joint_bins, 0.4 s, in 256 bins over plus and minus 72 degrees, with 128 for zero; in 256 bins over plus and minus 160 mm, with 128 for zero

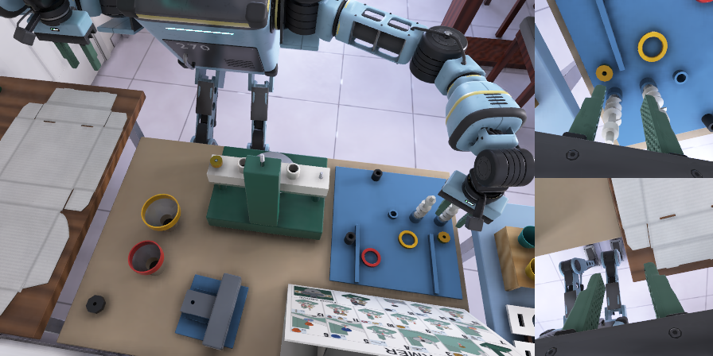R joints 143 58 -71 133 125 -108 83, 322 -237 323, -1 0 -100, 0 -100 0, 43. L joints 121 72 -86 63 89 -91 -41, 504 642 139, 0 0 -100, -51 -86 0, 39. Torso joints 328. Base. Camera 887 277 871, -50 -8 -86, -14 99 -1

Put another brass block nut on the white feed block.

128 128 128 128 128 128 128 101 112 122 128 109 132 143 110 91 128 128 128 128
